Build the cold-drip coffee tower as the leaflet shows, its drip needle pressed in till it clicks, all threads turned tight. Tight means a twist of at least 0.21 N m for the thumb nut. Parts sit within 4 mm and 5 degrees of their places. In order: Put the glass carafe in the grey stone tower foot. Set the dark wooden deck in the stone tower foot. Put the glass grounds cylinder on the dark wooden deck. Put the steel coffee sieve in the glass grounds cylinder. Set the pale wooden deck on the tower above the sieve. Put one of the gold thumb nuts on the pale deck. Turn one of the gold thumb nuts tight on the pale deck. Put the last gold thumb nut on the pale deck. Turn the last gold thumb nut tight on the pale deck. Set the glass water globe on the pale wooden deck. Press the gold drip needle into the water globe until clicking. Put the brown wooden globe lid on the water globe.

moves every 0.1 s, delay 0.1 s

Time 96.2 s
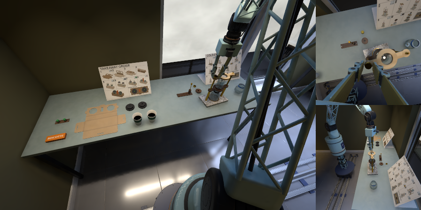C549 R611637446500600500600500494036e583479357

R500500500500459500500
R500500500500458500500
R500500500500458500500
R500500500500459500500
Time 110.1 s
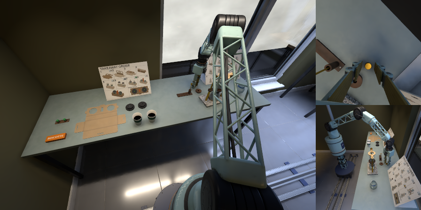C549 R595705499500600500564500577050e578550405

R500500500500500500460
R500500500500500500460
R500500500500500500460
R500500500500500500470
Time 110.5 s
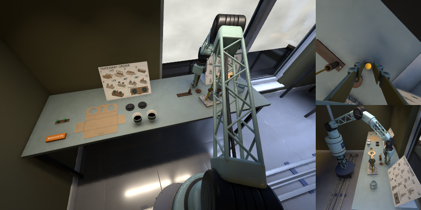C549 R595705499500600500564500577030e578550405

hold
hold
hold
R501485499
R504469497
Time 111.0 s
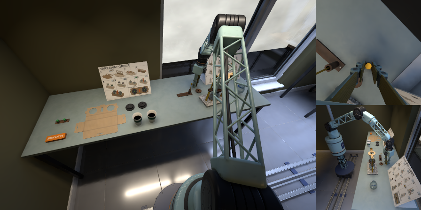C549 R595705499500600500564500577026e578550405

R511454492500498500500
R517453488499494500500
R519455486498489501500
R518457486498484501500
